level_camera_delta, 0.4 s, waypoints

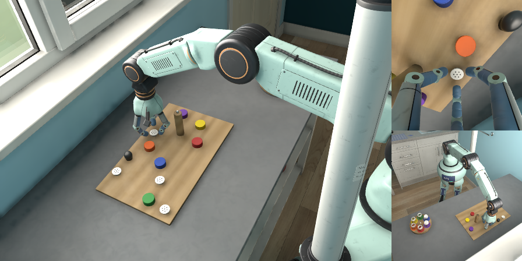R -192 817 802, -1 100 1, -90 -1 43, 39, tips 0 -28 147, 24 14 147, -24 14 146. Base. Camera 854, -5 72 69, 100 6 0

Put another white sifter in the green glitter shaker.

R500514500500501500501t500500500i500500500m500501500 B500500500
